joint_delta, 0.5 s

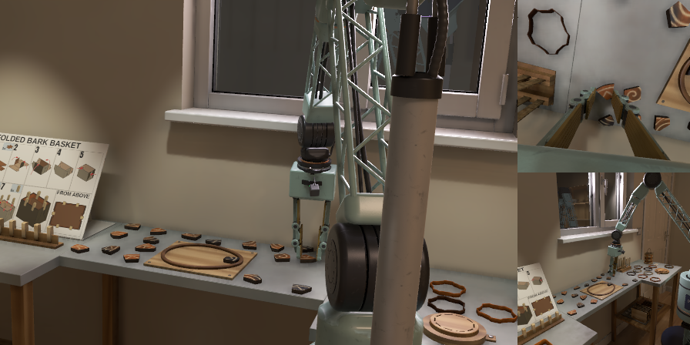R joints 68 33 120 -5 21 -161, 274 -642 37, 1 -12 -99, 99 13 0, 42. Torso joints 17. Base. Camera -64 946 586, 29 -93 -21, -95 -31 5

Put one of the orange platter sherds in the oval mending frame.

R427479474474570780496 B500500500
